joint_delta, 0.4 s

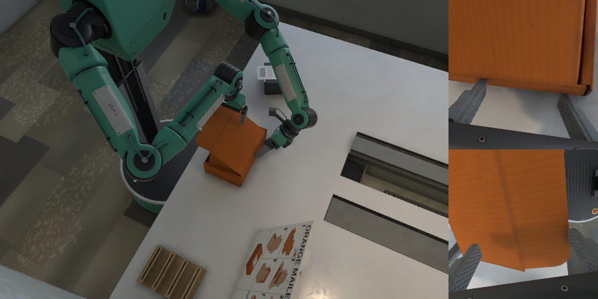R joints 60 27 -79 113 66 -97 -10, 455 -53 173, -4 0 -100, -100 -4 4, 110. L joints 64 1 -93 38 116 -80 23, 603 -50 47, -50 -41 -76, -3 89 -45, 90. Torso joints 868. Base. Camera 843 -704 1218, -27 43 -86, 87 49 -3

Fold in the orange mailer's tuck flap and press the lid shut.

R481499490476495517484500 B500500500
